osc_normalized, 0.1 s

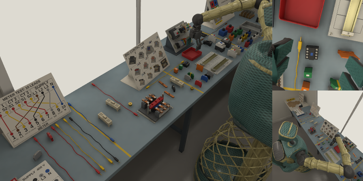R 672 -213 176, 0 1 -100, -100 8 0, 90. Base. Camera -259 1376 1298, 52 -53 -67, -71 -70 0

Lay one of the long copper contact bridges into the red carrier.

[0.033, -0.178, 0.001, -0.003, 0.000, -0.012, -0.60, 0.000, 0.000, 0.000]
